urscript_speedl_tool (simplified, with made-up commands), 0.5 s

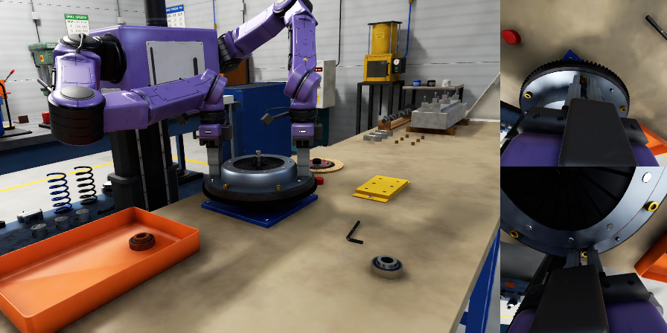R -102 269 921, -1 100 -1, -18 -1 -98, 16. L 122 268 877, 0 100 0, -17 0 -99, 16. Base. Camera 361, -1 28 96, 100 5 0

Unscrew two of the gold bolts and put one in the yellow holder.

right: speedl(in_tool([-0.062, -0.008, -0.001, 0.00, 0.00, 0.00]), a=5)
right: rq_move(213)
left: speedl(in_tool([0.061, 0.009, 0.001, 0.00, 0.00, 0.00]), a=5)
left: rq_move(213)
set_base([0.000, 0.000, 0.000])
